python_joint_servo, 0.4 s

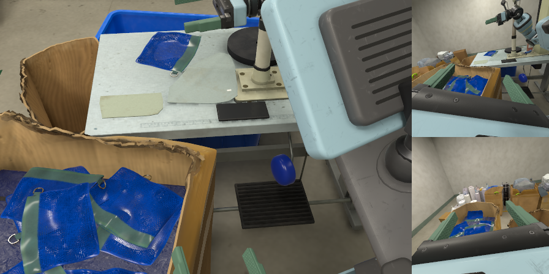R joints 14 70 67 134 -107 56 24, 452 -441 399, 99 13 -7, 13 -99 2, 110. L joints 68 26 -11 132 -89 66 -40, 440 69 278, 19 -98 -7, -90 -14 -42, 110. Torso joints 289. Camera 483 382 841, -7 -71 -70, -100 9 0
right.servo_j([0.244, 1.226, 1.178, 2.342, -1.863, 0.979, 0.426])
right.gripper.move(0.110)
left.servo_j([1.185, 0.457, -0.185, 2.296, -1.549, 1.150, -0.696])
left.gripper.move(0.110)
torso.move(0.289)

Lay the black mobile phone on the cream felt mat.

right.servo_j([0.233, 1.204, 1.161, 2.354, -1.880, 0.967, 0.421])
left.servo_j([1.185, 0.488, -0.206, 2.292, -1.536, 1.115, -0.701])
torso.move(0.297)
